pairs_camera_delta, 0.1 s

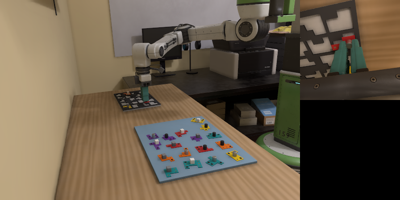R -24 -9 1168, 6 95 31, 29 28 -92, 10. Base. Camera 404, -6 -95 -32

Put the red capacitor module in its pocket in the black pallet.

position x=+1 y=+8 z=+3 rotation rx=+0.0 ry=-0.3 rz=-0.1 grip=-3 | base forward=+0 left=+0 turn_left=+0.0
